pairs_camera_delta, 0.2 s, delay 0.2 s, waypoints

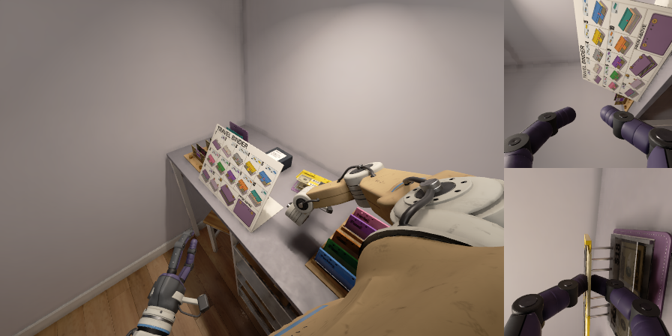R 310 92 831, 64 -28 72, -16 86 48, 0, tips 0 -6 145, 0 7 146. L -151 181 474, 14 -63 76, 0 77 64, 24, tips 0 21 146, 0 -20 146. Base. Head -40 39. Camera 669, 0 -77 -63

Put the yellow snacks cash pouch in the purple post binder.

R: position x=+0 y=+16 z=+14 rotation rx=-4.0 ry=-1.9 rz=+2.4 thumb thumb_x=+0 thumb_y=+29 thumb_z=-19 index index_x=+0 index_y=-42 index_z=-35 | L: position x=+0 y=+0 z=+0 index index_x=+0 index_y=+0 index_z=+0 | base forward=-1 left=+0 turn_left=+0.0 | head pan=+0.1 tilt=+0.0
